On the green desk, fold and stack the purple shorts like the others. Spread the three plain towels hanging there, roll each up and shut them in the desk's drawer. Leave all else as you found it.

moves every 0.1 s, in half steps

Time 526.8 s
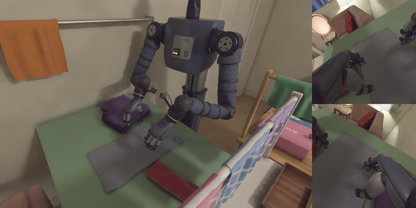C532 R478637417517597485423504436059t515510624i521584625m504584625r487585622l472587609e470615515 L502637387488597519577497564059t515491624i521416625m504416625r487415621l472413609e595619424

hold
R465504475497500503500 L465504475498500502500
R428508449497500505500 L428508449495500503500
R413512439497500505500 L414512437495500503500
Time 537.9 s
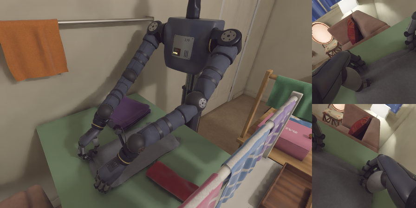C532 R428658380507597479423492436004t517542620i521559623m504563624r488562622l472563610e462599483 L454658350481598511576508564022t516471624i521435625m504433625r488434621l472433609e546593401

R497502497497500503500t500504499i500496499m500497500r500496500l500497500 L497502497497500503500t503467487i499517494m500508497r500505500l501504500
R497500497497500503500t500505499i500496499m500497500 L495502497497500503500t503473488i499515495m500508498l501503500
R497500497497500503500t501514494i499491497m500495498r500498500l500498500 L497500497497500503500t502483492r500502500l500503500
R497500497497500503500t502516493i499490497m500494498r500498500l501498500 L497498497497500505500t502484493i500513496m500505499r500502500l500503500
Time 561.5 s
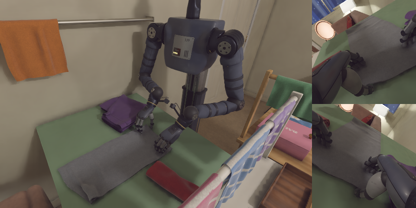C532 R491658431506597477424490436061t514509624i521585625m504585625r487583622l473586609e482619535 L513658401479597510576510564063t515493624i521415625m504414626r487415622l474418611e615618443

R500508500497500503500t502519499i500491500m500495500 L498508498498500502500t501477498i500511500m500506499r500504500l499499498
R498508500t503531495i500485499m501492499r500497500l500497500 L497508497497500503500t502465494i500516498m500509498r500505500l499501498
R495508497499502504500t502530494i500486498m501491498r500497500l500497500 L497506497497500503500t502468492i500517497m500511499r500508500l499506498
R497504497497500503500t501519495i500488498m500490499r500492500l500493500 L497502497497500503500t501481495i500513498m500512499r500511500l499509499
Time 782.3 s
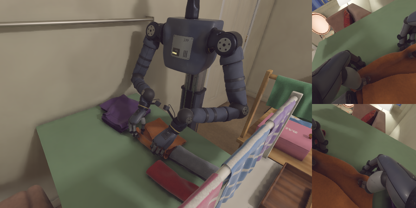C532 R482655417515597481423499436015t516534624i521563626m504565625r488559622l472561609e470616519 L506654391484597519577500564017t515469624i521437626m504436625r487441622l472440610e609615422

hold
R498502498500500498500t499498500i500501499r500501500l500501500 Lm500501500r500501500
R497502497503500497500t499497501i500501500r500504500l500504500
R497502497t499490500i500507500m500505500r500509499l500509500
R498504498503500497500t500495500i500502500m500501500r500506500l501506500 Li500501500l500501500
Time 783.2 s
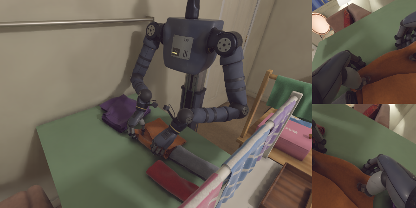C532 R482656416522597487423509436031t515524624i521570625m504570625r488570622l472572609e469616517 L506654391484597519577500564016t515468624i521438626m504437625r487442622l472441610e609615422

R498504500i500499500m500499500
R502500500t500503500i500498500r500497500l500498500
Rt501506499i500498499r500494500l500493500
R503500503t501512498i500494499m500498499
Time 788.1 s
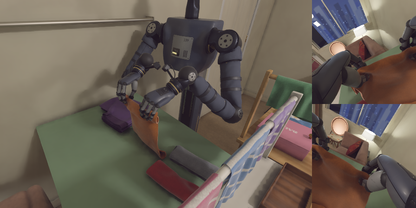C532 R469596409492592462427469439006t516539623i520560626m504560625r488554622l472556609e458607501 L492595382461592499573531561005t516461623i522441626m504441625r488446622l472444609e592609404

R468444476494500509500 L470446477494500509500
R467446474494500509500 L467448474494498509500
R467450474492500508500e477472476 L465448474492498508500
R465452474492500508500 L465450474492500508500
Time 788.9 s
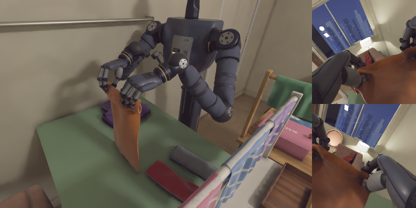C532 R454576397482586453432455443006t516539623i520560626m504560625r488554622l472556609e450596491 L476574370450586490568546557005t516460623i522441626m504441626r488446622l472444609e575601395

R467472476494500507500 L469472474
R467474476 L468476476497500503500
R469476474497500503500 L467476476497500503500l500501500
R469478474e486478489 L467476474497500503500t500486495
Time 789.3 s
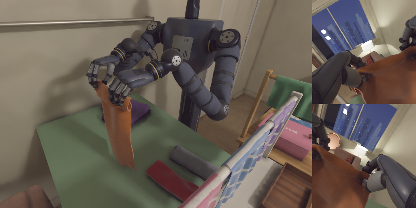C532 R446570391479585451433451444006t516539623i520560626m504560625r488554622l472556609e448592488 L469569364448585488567549556005t516460623i522441626m504441626r488446622l472445610e568597393

R467480474495500503500 L469478472497500503500
R467480476 L469480474497500503500i499511496
R468484476497500503500 L468484476497500503500r500501500
R469486474497500503500 L469486474497498505500
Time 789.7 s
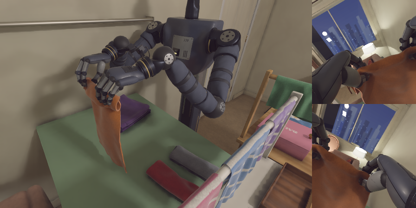C532 R439566385477583450434449445006t516539623i520560626m504560625r488554622l472556609e446588486 L461565358446583487566551555005t516460623i522440626m504441626r488447622l472445609e562592391

R467488474497500503500 L469488472
R472492477 L472492477497500503500
R486498489498500502500
hold
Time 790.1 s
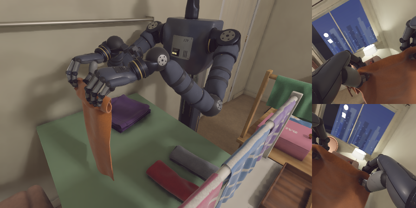C532 R434565381476582448435447445006t516539623i520560626m504560625r488554622l472556609e445585484 L457564354445582486565553554005t516460623i522440626m504441626r488447622l472445609e558589390

hold
L502498500
hold
hold
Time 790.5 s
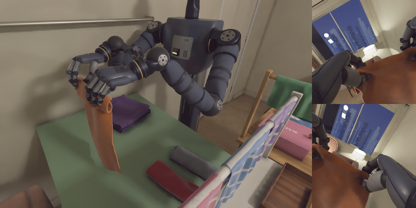C532 R434565381476582448435447445006t516539623i520560626m504560625r488554622l472556609e445586484 L457563354445582485565553554005t516460623i522440626m504441626r488447622l472445609e558589390

hold
hold
hold
hold
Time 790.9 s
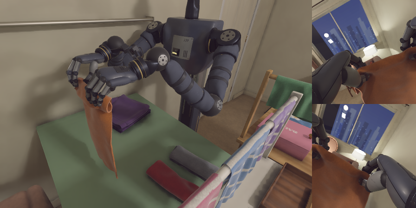C532 R434565381476582448435447445006t516539623i520560626m504560625r488554622l472556609e445586484 L457563355445582485565553554005t516460623i522440626m504441626r488447622l472445609e558589390

hold
hold
hold
hold
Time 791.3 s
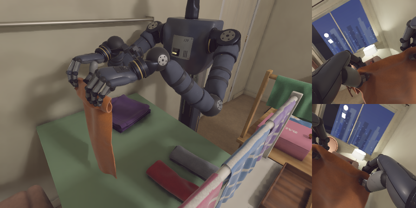C532 R434565381476582448435447445006t516539623i520560626m504560625r488554622l472556609e445586484 L457563354445582485565553554005t516460623i522440626m504441626r488447622l472445609e558589390

hold
hold
hold
hold
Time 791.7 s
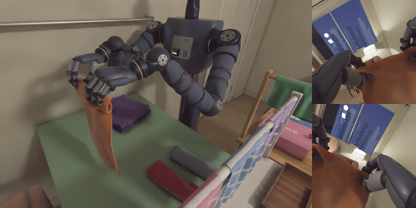C532 R434565381476582448435447445006t516539623i520560626m504560625r488554622l472556609e445586484 L457563354445582485565553554005t516460623i522440626m504441626r488447622l472445609e558589390

hold
hold
hold
hold
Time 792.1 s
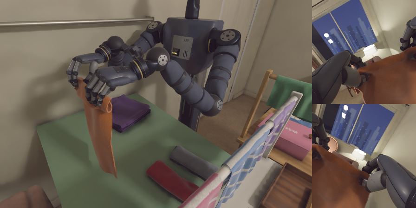C532 R434565381476582448435447445006t516539623i520560626m504560625r488554622l472556609e445586484 L457563354445582485565553554005t516460623i522440626m504441626r488447622l472445609e558589390

hold
hold
hold
hold
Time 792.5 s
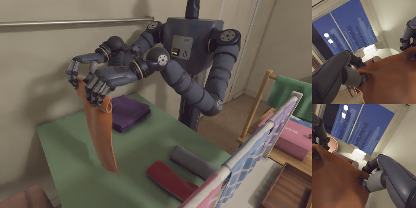C532 R434565381476582448435447445006t516539623i520560626m504560625r488554622l472556609e445586484 L457563354445582485565553554005t516460623i522440626m504441626r488447622l472445609e558589390

hold
hold
hold
hold
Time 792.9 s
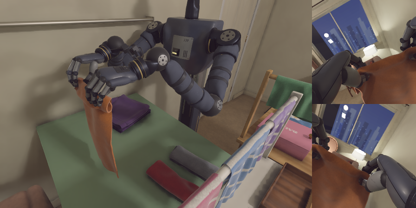C532 R434565381476582448435447445006t516539623i520560626m504560625r488554622l472556609e445586484 L457563354445582485565553554005t516460623i522440626m504441626r488447622l472445609e558589390

hold
hold
hold
hold
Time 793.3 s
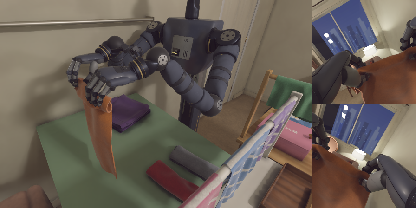C532 R434565381476582448435447445006t516539623i520560626m504560625r488554622l472556609e445586484 L457563354445582485565553554005t516460623i522440626m504441626r488447622l472445609e558589390

hold
hold
hold
hold
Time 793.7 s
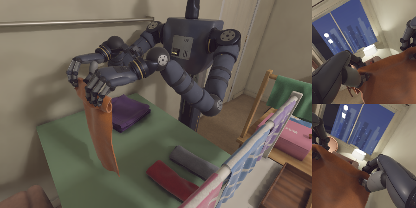C532 R434565381476582448435447445006t516539623i520560626m504560625r488554622l472556609e445586484 L457563354445582485565553554005t516460623i522440626m504441626r488447622l472445609e558589390

hold
hold
hold
hold
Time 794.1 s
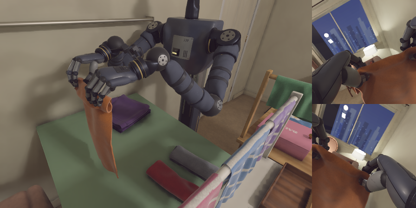C532 R434565381476582448435447445006t516539623i520560626m504560625r488554622l472556609e445586484 L457563354445582485565553554005t516460623i522440626m504441626r488447622l472445609e558589390

hold
hold
hold
hold
hold
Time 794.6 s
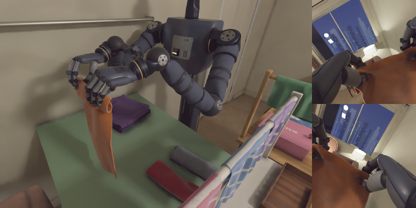C532 R434565381476582448435447445006t516539623i520560626m504560625r488554622l472556609e445586484 L457563354445582485565553554005t516460623i522440626m504441626r488447622l472445609e558589390

hold
hold
hold
hold
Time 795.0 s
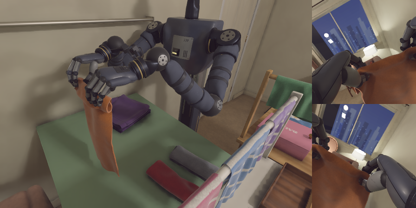C532 R434565381476582448435447445006t516539623i520560626m504560625r488554622l472556609e445586484 L457563354445582485565553554005t516460623i522440626m504441626r488447622l472445609e558589390

hold
R502516500502500498500 L502518502502500498500
R503534503503500497500 L503534503503500495500
R505540505503500495500 L505540503503500495500
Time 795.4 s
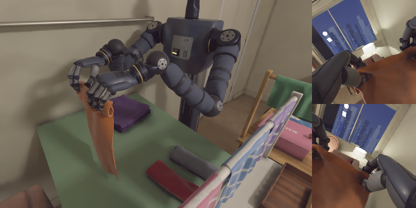C532 R435570382478583450434449445006t516539623i520560626m504560625r488554622l472556609e446587485 L457568355447584487566551555005t516460623i522440626m504441626r488447622l472445609e559591391

R507540506503500495500e503514513 L507540506503500497500
R508540508505500497500e503514515 L508540508503500497500
R510540510505502495500e505516513 L510540509505500495500
R514540511505502495500 L514540511506500493500
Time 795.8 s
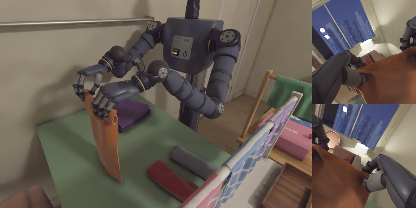C532 R437579384481586453432454443006t516539623i520560626m504560625r488554622l472556609e447591488 L459578357450586490568547557005t516460623i522441626m504441626r488447622l472445609e562595393

R515540514506500493500 L515540514506500493500
R521538517506500493500 L519540517506500493500
R524540522506500493500 L524538522506500493500
R527540525506500493500 L529540525506500493500
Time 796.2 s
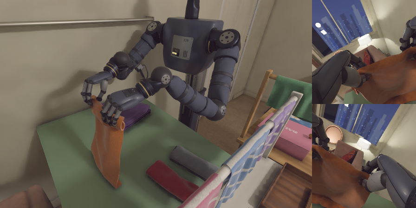C532 R442588388485589456430460442006t516539623i520560626m504560625r488554622l472556609e449595492 L464587361454589493570541559005t516461624i522441626m504441626r488447622l472445609e567599395

R531540526506500493500 L533540526506500493500
R535540528506500493500 L535540528506500493500
R536540531506500493500 L536540531506500493500
R538540531506500493500e511518525 L536540531506500493500
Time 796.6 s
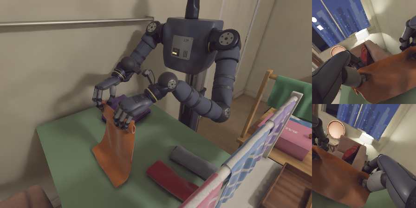C532 R450598394490591460428466440006t516538623i520560625m504560625r488554622l472556609e453601497 L472596368459591497572535560005t516461624i522441625m504441626r488447622l472445609e574604399

R538540533508500494500 L538540531506500491500
R538542533508500494500 L538540533506500491500
R538542531506500493500 L536542531506500493500
R536540531506500491500 L534542530508502494500
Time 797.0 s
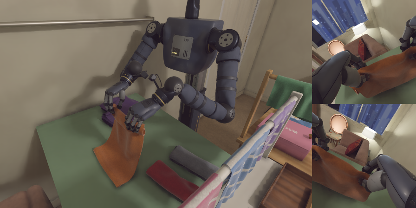C532 R458607402495593464426472439007t516538623i520560625m504560625r488554622l472556609e456605502 L481605375464593501574528562005t516461624i522441625m504441626r488447622l472445609e583608404

R534540530508500492500i500490497 L534540530508502494500t501485494
R533542528508498492500 L535542528506500491500
R533544528509498490500 L533544528509500490500
R535544528509500490500 L533544528509500490500
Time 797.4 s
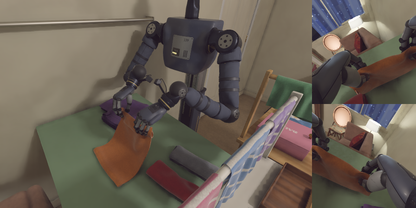C532 R466617408502595470425482437006t516538624i521559625m504560625r488554622l472556609e460610508 L488615382470595507575519563005t516461624i522442625m504441626r488447622l472445609e590611408

R535546528509500490500t501515495e513514524 L535546528509500488500
R535546528509500490500e513512524 L534546530509500488500
R534546530509500490500l500499500e517512524 L534546530509500490500
R532544530510500490500t501515494m500495498r500499500 L533546528509500490500i499510497
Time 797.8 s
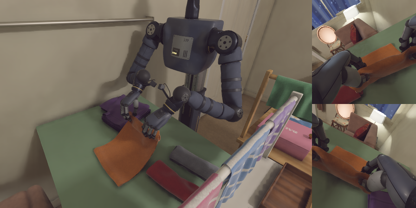C532 R474627415509597476424492436006t516538624i521559625m504560625r488554622l472556609e464613513 L496626388478597513576509564005t516461624i521442625m504442625r488447622l472445609e597613412

R533542528510500490500i500490496 L533544528509500490500
R531542526509500490500 L531542526509500490500
R529542525509500490500i499490497 L529540525511500488500m500505498r500501500
R525538524509500490500 L525538524511500488500
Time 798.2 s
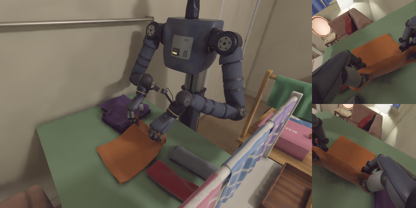C532 R481636421517597483423502436006t516537624i521559625m504559625r488554622l472555609e468615518 L503635394486597520577498564005t516462624i521443625m504442625r488447622l472445609e603614416

R522534519509500490500 L522534519509500490500
R521530517509500490500 L521532517509500490500
R519528517509500490500m500495499 L519530515508500492500
R517526516508500492500 L519528515506500491500
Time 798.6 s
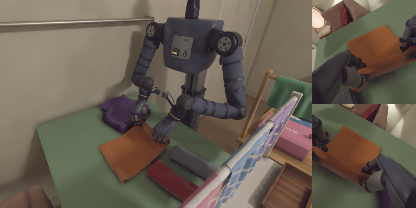C532 R486643425524596489424512436006t515537624i521558625m504558625r488554622l472555609e471617521 L508642398493596526576488564005t516462624i521443625m504442625r488448622l472445609e606614418

R517524514508500492500e503502507 L517526514506500491500
R516524512506500491500e501500504 L516522512508500492500l500501500
R512522511506500491500t502517494l501499500 L514522511508500492500
R512520511508500492500 L510520510506502491500
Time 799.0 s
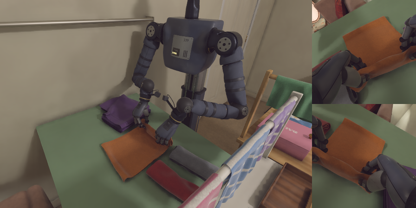C532 R489648428531595494425520437006t515536624i520558625m504558625r488554622l472555609e472617523 L512647401499595531575480563004t516462624i521443625m504442625r488448622l472446609e607614420

R510516509508500492500r500499500 L508518508506502491500
R505510505i500491497 L505510503505500495500
Rm500495498 L502502502
R500500500
hold
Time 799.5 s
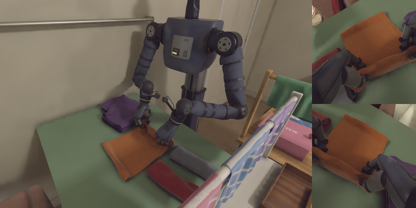C532 R490650429533594496425524438006t515536624i521558625m504558625r488553622l473554609e472617523 L513649402502594534575476562004t516462624i521443625m504442625r488448622l472446609e607614419

hold
hold
R500504500503500495500 L500504500503500495500
R500508500506500491500 L498510498506500491500
R498510498508500492500 L498510498508500492500t501483494
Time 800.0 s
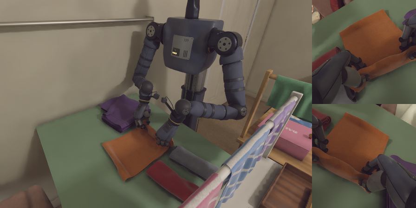C532 R491651429536593499426528438006t515536624i521558625m504558625r488553622l473554609e472617522 L513650402505593536574472561004t516462624i521443625m504442625r488448622l472446609e605615419

R498510498508500492500 L498510500508500492500
R498508500509500490500 L498508500507500489500
R498508500509500490500 L498506500509500490500m500505498
R497506497508500492500 L497506497508500492500r500501500
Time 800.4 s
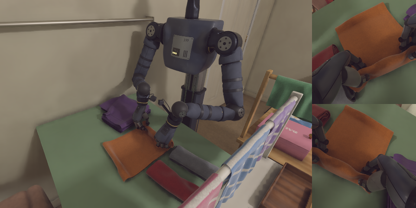C532 R491653429543590505429537440006t515536624i521557625m504557625r488553622l473554609e472617520 L513652402512590542571463559004t515462624i521443625m504442625r488448622l472446609e601615417

R495504497506500491500 L495506495506500491500
R491504494506500491500 L494506492506500491500i499509497
R490506491508500492500 L490504491508500492500
R488506491508500492500 L490506491508500492500
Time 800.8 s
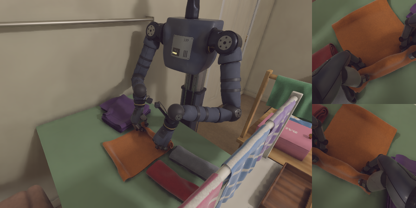C532 R489654428549587509432545443006t515536624i521557625m504557625r488553622l473554609e471617517 L511653401518587547569455557004t515462624i521443625m503443625r488448622l472446609e596614414

R488504491508500492500i499491497 L490504490506500491500
R490502491508500492500 L490502491506500491500
R492502492506500493500t501517494i500492497 L490502491506500493500i500509497m501505498
R493500494500500500500t501515495i500493498m501497499 L491502494500500500500t501487496i500507498m501504499r500499500l500499500
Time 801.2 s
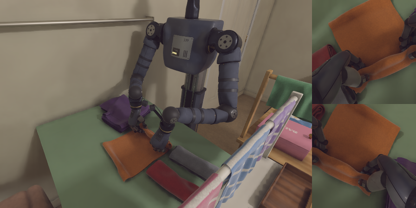C532 R487655426554583514435552445006t515536624i521557625m504557625r488553622l473554609e470616513 L509654399523583551566448555004t515462624i521443625m504443625r488448622l472446609e590614412

R495498497494500509500t501514496i500494498 L495500497494500507500t500496498i500501499m500500499r500494500l500495500
R498496498489500512500t501510497i499496499m500498500r500501500l499502500 L498498498491500512500t500502500i500498500m500498500r500492500
R498496500489500512500t500502498i500501499m500502500r500506500l499506500 L500498498489500512500t500504500i500497500m500497500r500493500l500493500
R496496499491500512500t500497500i500504500m500504500r500508499l499509500 L498500498489500512500t500505500i500496500m500496500r500494500l500493500
